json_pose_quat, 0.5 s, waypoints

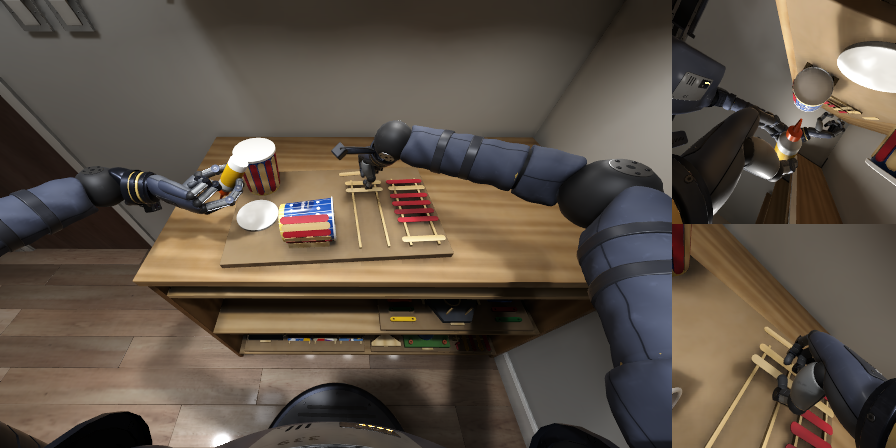R 660 -67 71, 4 0 -100, 99 16 4, 7, tips 17 31 106, 18 63 108, 6 43 74, -10 40 66, -21 39 60. L 522 226 192, 65 -75 15, 66 65 38, 29, tips 15 -23 125, 24 -67 125, 6 -69 126, -10 -43 55, -22 -42 50. Base. Head 1 50. Camera 127 2 520, 64 1 -77, 2 -100 0
{"right": {"position": [0.660, -0.067, 0.071], "rotation": [0.014, 0.648, 0.762, 0.012], "gripper": 0.007, "thumb": [0.017, 0.031, 0.106], "index": [0.018, 0.063, 0.108], "middle": [0.006, 0.043, 0.074], "ring": [-0.010, 0.040, 0.066], "little": [-0.021, 0.039, 0.060]}, "left": {"position": [0.522, 0.226, 0.192], "rotation": [0.737, 0.384, 0.529, -0.173], "gripper": 0.029, "thumb": [0.015, -0.023, 0.125], "index": [0.024, -0.067, 0.125], "middle": [0.006, -0.069, 0.126], "ring": [-0.010, -0.043, 0.055], "little": [-0.022, -0.042, 0.050]}, "base": [0.000, 0.000, 0.000], "head": [0.022, 0.873]}

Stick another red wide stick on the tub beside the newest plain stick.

{"right": {"position": [0.675, -0.072, 0.036], "rotation": [0.011, 0.648, 0.762, 0.010], "thumb": [0.017, 0.030, 0.106], "index": [0.018, 0.063, 0.107], "middle": [0.006, 0.044, 0.075], "ring": [-0.010, 0.040, 0.067], "little": [-0.021, 0.039, 0.059]}, "left": {"position": [0.522, 0.226, 0.193], "rotation": [0.737, 0.384, 0.528, -0.173], "gripper": 0.014, "thumb": [0.016, -0.033, 0.123], "index": [0.023, -0.062, 0.124], "middle": [0.006, -0.064, 0.125]}, "head": [0.020, 0.872]}
